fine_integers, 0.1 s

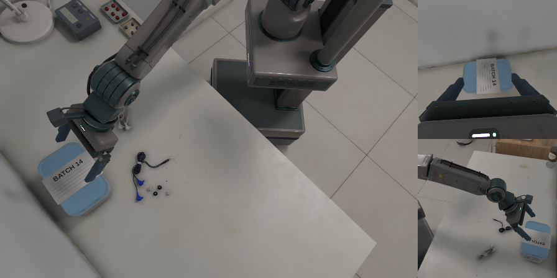R 631 561 167, 51 44 -74, 65 -76 0, 110. Camera 385 725 799, -9 -33 -94, -100 -1 9
63116,56128,16740,-25474,-9493,-9848,11000

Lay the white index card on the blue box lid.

61073,54013,18522,-25503,-9499,-9790,11000
